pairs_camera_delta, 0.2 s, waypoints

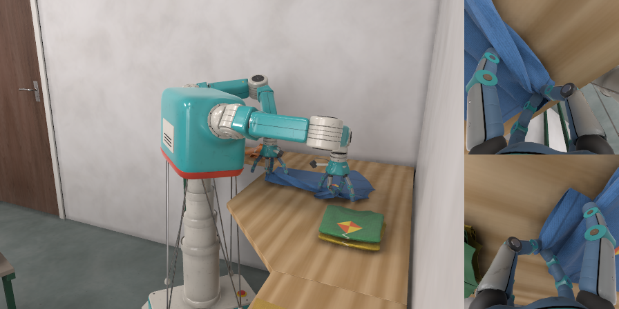R 381 141 1402, -1 96 27, 81 -15 56, 0, tips 0 -8 120, 76 0 122, 0 6 119, -76 0 122. L 157 77 1610, 0 96 28, -38 26 -89, 0, tips 0 7 120, 76 0 121, 0 -6 119, -75 0 122. Base. Camera 564, 0 -96 -28

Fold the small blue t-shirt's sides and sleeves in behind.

R: position x=-11 y=-29 z=-22 rotation rx=-0.3 ry=+0.5 rz=-0.2 thumb thumb_x=+0 thumb_y=+20 thumb_z=-15 index index_x=+0 index_y=+0 index_z=+0 middle middle_x=+0 middle_y=-26 middle_z=-23 ring ring_x=+0 ring_y=+0 ring_z=+0 | L: position x=-5 y=-29 z=-15 rotation rx=+0.0 ry=+2.4 rz=+0.7 grip=-1 thumb thumb_x=+0 thumb_y=-20 thumb_z=-15 index index_x=+0 index_y=+0 index_z=+0 middle middle_x=+0 middle_y=+26 middle_z=-22 ring ring_x=+0 ring_y=+0 ring_z=+0 | base forward=+0 left=+0 turn_left=+0.0
